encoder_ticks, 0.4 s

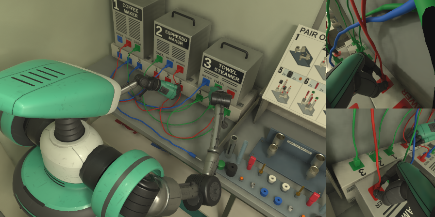R joints 49 21 -28 84 36 -61 -106, 704 -151 141, 93 -21 -31, 0 83 -55, 2, tips 16 35 124, 16 58 126, 6 45 63, -11 43 56, -22 42 50. L joints 41 17 -27 74 52 -43 -114, 699 109 37, 92 5 -39, 6 96 27, 2, tips 18 -35 124, 16 -58 125, 6 -45 63, -10 -43 56, -22 -42 51. Torso joints 289. Base. Camera -219 -472 983, 57 41 -71, 61 -79 4
2610,2282,1727,3003,2457,1350,840,2,16,35,124,16,58,126,6,45,63,-11,43,56,-22,42,50,2509,2243,1741,2895,2639,1560,746,2,18,-35,124,16,-58,125,6,-45,63,-10,-43,56,-22,-42,51,289,0,0,2048

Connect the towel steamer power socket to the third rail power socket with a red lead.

2663,2256,1720,2944,2460,1296,859,0,18,65,111,22,27,111,6,44,63,-11,43,56,-21,41,51,2567,2229,1736,2843,2640,1488,786,0,19,-63,112,22,-29,111,6,-45,63,-10,-43,56,-22,-42,51,289,0,0,2048
